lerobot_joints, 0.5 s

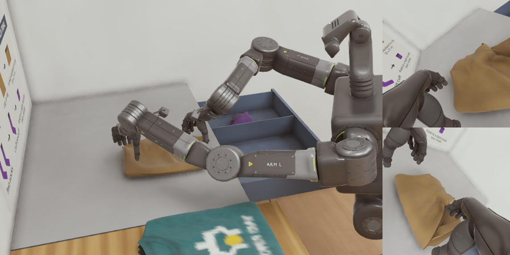R joints 113 11 -99 94 64 -98 111, 552 -19 918, 8 -4 -100, 86 -50 9, 79, tips 15 0 124, 21 94 126, 4 94 125, -12 95 121, -28 96 107. L joints 89 5 -31 34 57 -74 -35, 738 87 918, 6 -6 -100, -66 74 -9, 79, tips 15 1 124, 21 -94 125, 4 -94 125, -12 -94 121, -27 -95 107. Torso joints 190. Base. Camera 122 1267 1746, 28 -82 -50, -95 -30 -5
{"right_j1.pos": 112.6, "right_j2.pos": 11.0, "right_j3.pos": -99.0, "right_j4.pos": 93.9, "right_j5.pos": 63.9, "right_j6.pos": -98.5, "right_j7.pos": 110.7, "right_grip.pos": 82, "right_thumb_x.pos": 14.9, "right_thumb_y.pos": -0.1, "right_thumb_z.pos": 124.5, "right_index_x.pos": 20.9, "right_index_y.pos": 93.7, "right_index_z.pos": 125.6, "right_middle_x.pos": 4.1, "right_middle_y.pos": 94.3, "right_middle_z.pos": 125.1, "right_ring_x.pos": -12.5, "right_ring_y.pos": 95.0, "right_ring_z.pos": 121.5, "right_little_x.pos": -27.8, "right_little_y.pos": 95.7, "right_little_z.pos": 106.7, "left_j1.pos": 88.7, "left_j2.pos": 5.2, "left_j3.pos": -30.9, "left_j4.pos": 34.2, "left_j5.pos": 56.9, "left_j6.pos": -73.9, "left_j7.pos": -34.6, "left_grip.pos": 82, "left_thumb_x.pos": 14.7, "left_thumb_y.pos": 0.5, "left_thumb_z.pos": 124.0, "left_index_x.pos": 21.1, "left_index_y.pos": -93.6, "left_index_z.pos": 125.4, "left_middle_x.pos": 3.6, "left_middle_y.pos": -93.7, "left_middle_z.pos": 125.1, "left_ring_x.pos": -12.5, "left_ring_y.pos": -94.3, "left_ring_z.pos": 121.5, "left_little_x.pos": -27.3, "left_little_y.pos": -95.5, "left_little_z.pos": 106.8, "t1.pos": 190.4, "forward.pos": 0.0, "left.pos": 0.0, "turn_left.pos": 0.0}

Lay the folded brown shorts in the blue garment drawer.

{"right_j1.pos": 110.9, "right_j2.pos": 10.6, "right_j3.pos": -99.6, "right_j4.pos": 92.7, "right_j5.pos": 62.6, "right_j6.pos": -96.9, "right_j7.pos": 110.2, "right_grip.pos": 86, "right_thumb_x.pos": 14.8, "right_thumb_y.pos": -2.6, "right_thumb_z.pos": 124.5, "right_index_x.pos": 20.9, "right_index_y.pos": 96.2, "right_index_z.pos": 125.6, "right_middle_x.pos": 4.1, "right_middle_y.pos": 95.9, "right_middle_z.pos": 125.1, "right_ring_x.pos": -12.5, "right_ring_y.pos": 96.0, "right_ring_z.pos": 121.5, "right_little_x.pos": -27.7, "right_little_y.pos": 96.3, "right_little_z.pos": 106.9, "left_j1.pos": 86.2, "left_j2.pos": 5.2, "left_j3.pos": -31.5, "left_j4.pos": 37.2, "left_j5.pos": 55.5, "left_j6.pos": -72.6, "left_j7.pos": -31.4, "left_grip.pos": 84, "left_thumb_x.pos": 14.7, "left_thumb_y.pos": 1.0, "left_thumb_z.pos": 124.0, "left_index_x.pos": 21.1, "left_index_y.pos": -94.6, "left_index_z.pos": 125.4, "left_middle_x.pos": 3.7, "left_middle_y.pos": -94.3, "left_middle_z.pos": 125.1, "left_ring_x.pos": -12.5, "left_ring_y.pos": -94.9, "left_ring_z.pos": 121.5, "left_little_x.pos": -27.3, "left_little_y.pos": -95.7, "left_little_z.pos": 107.0, "t1.pos": 190.3, "forward.pos": 0.0, "left.pos": 0.0, "turn_left.pos": 0.0}
